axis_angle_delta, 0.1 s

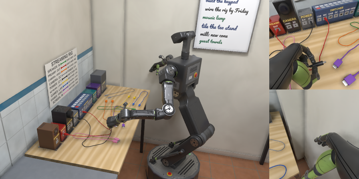R 467 -214 981, 13 46 -88, 95 -30 -2, 96, tips 15 -12 123, 21 106 124, 4 106 125, -13 107 122, -28 104 102. L 191 630 860, 25 -40 -88, -84 -54 0, 0, tips 18 -35 106, 20 -56 108, 7 -44 66, -10 -40 59, -21 -40 53. Base. Camera -856 1654 1826, 58 -70 -42, -75 -66 4

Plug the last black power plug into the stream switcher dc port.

right position: 0.0 0.0 0.0; rotation: 0.99 0.06 0.11 0.1; thumb: 0.0 0.0 0.0; ring: 0.0 0.0 0.0; little: 0.0 0.0 0.0
left position: 3.2 -1.0 0.6; rotation: 0.03 0.05 1.00 9.0; thumb: 0.1 -0.7 -0.4; index: 0.0 0.8 -0.4; middle: 0.0 0.0 -0.3; ring: 0.0 -0.1 -0.3; little: 0.0 0.0 -0.1
base: 0.0 0.0 0.0
